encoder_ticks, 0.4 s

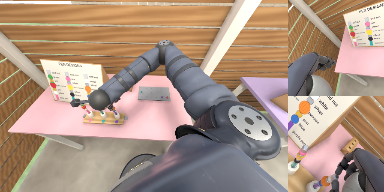R joints 91 22 -103 120 54 -100 125, 457 -59 160, 0 0 -100, 90 -44 0, 4, tips 17 33 106, 18 59 108, 7 45 63, -10 42 56, -22 42 51. L joints 102 76 -59 115 87 -98 38, 445 354 441, 0 0 -100, -100 0 0, 96, tips 15 12 123, 21 -106 124, 4 -106 125, -13 -107 122, -28 -104 102. Torso joints 718. Base. Head -34 52. Camera 113 -41 623, 51 -35 -79, -56 -83 0
3086,2296,872,3415,2667,907,3476,4,17,33,106,18,59,108,7,45,63,-10,42,56,-22,42,51,3205,2911,1377,3361,3042,929,2479,96,15,12,123,21,-106,124,4,-106,125,-13,-107,122,-28,-104,102,718,0,0,2048,1660,2637

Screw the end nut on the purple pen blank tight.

3116,2461,831,3488,2567,1257,3019,8,17,30,107,17,63,108,7,44,68,-10,40,59,-21,41,51,3205,2912,1377,3361,3042,929,2477,96,15,12,123,21,-106,124,4,-106,125,-13,-107,122,-28,-104,102,718,0,0,2048,1660,2637
